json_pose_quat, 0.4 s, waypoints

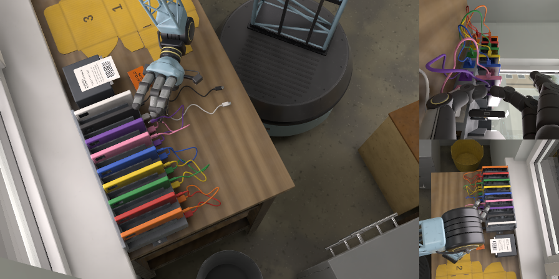R 669 -218 832, 98 18 -3, 4 -4 100, 4, tips 0 -16 158, 30 94 176, 0 11 161, -30 94 176. Camera 1074 107 2052, -31 -13 -94, -38 92 0
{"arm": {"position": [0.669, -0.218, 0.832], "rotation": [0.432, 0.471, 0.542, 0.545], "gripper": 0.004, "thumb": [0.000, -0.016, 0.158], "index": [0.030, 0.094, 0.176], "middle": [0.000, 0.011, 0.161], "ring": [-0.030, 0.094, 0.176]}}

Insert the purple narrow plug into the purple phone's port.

{"arm": {"position": [0.666, -0.220, 0.831], "rotation": [0.445, 0.480, 0.535, 0.534], "gripper": 0.000, "thumb": [0.000, -0.006, 0.152], "middle": [0.000, -0.005, 0.151]}}
